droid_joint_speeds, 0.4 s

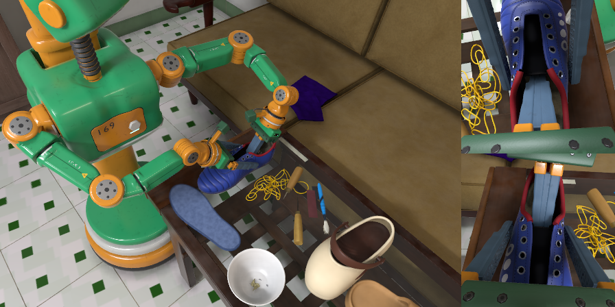R joints 60 -16 -86 77 -127 42 8, 278 286 493, 6 80 -60, 100 -7 0, 73. L joints 59 90 -71 96 -60 79 -96, 281 287 477, -5 -51 -86, -100 9 0, 0. Torso joints 367. Camera 755 -148 1273, -50 40 -77, 61 79 1

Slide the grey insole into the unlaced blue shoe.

[0.00, 0.00, 0.00, -0.01, 0.00, 0.00, 0.00, 0.20, 0.23, 0.06, 0.28, 0.06, -0.24, 0.44, 0.27, 1.00, 0.000]
